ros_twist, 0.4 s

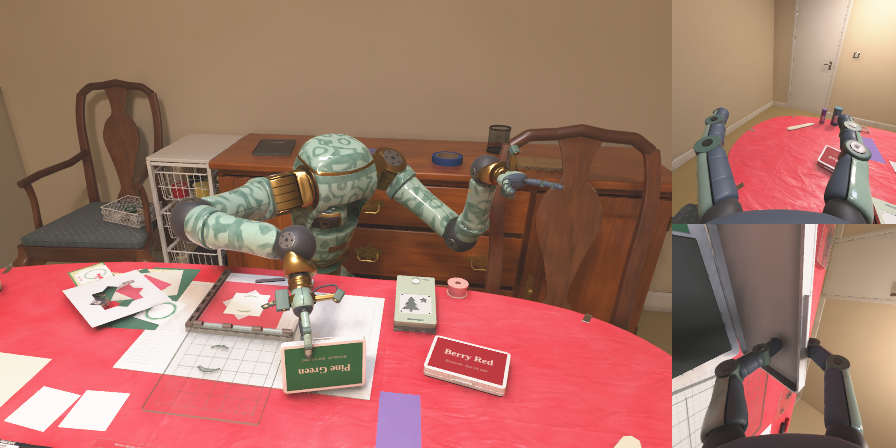R 553 -376 82, 69 -32 -65, 59 -27 76, 4, tips 0 -6 93, 0 8 95. L 574 104 240, 92 -37 11, -37 -93 0, 83, tips 0 50 96, 0 -49 97. Camera 1035 -657 547, -75 52 -42, 57 82 -1

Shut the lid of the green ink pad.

right_twist: {linear: {x: -0.071, y: 0.053, z: -0.002}, angular: {x: 0.05, y: -0.24, z: -0.08}}
right_gripper: {position: 0.004}
right_thumb: {thumb_x: 0.000, thumb_y: 0.003, thumb_z: -0.003}
right_index: {index_x: 0.000, index_y: 0.020, index_z: 0.007}
left_twist: {linear: {x: 0.000, y: -0.001, z: 0.000}, angular: {x: 0.00, y: 0.00, z: 0.00}}
left_gripper: {position: 0.083}
left_thumb: {thumb_x: 0.000, thumb_y: 0.000, thumb_z: 0.000}
left_index: {index_x: 0.000, index_y: 0.000, index_z: 0.000}
